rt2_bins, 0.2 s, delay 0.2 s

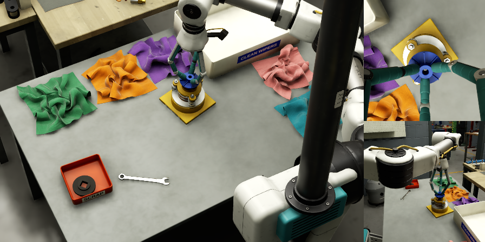R 651 -95 122, 0 0 -100, -62 79 0, 17, tips 0 -15 199, 16 9 200, -10 7 199. Base. Camera -283 482 1468, 49 -30 -82, -45 -89 6

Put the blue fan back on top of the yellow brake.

0 128 127 124 128 128 128 253 128 128 128 128 128 128 128 128 128 128 128 128
